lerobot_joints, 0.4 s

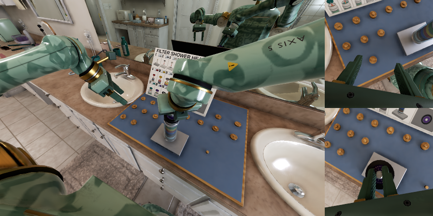R joints 134 -1 -110 109 -107 62 63, 415 112 205, 39 27 -88, 55 -83 0, 14. L joints -13 87 35 130 123 -87 -156, 409 333 207, 35 -32 -88, -66 -75 1, 64. Torso joints 297. Base. Camera 157 34 495, 64 29 -71, 42 -91 0
{"right_j1.pos": 134.4, "right_j2.pos": -1.4, "right_j3.pos": -109.9, "right_j4.pos": 108.7, "right_j5.pos": -107.4, "right_j6.pos": 61.8, "right_j7.pos": 62.9, "right_grip.pos": 13, "left_j1.pos": -13.0, "left_j2.pos": 87.3, "left_j3.pos": 35.2, "left_j4.pos": 130.0, "left_j5.pos": 123.3, "left_j6.pos": -87.3, "left_j7.pos": -156.2, "left_grip.pos": 58, "t1.pos": 296.9, "forward.pos": 0.0, "left.pos": 0.0, "turn_left.pos": 0.0}

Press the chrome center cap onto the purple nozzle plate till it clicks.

{"right_j1.pos": 134.5, "right_j2.pos": -1.3, "right_j3.pos": -109.8, "right_j4.pos": 108.7, "right_j5.pos": -107.2, "right_j6.pos": 61.9, "right_j7.pos": 62.7, "right_grip.pos": 31, "left_j1.pos": -13.1, "left_j2.pos": 87.3, "left_j3.pos": 35.2, "left_j4.pos": 130.0, "left_j5.pos": 123.2, "left_j6.pos": -87.3, "left_j7.pos": -156.2, "left_grip.pos": 58, "t1.pos": 297.0, "forward.pos": 0.0, "left.pos": 0.0, "turn_left.pos": 0.0}
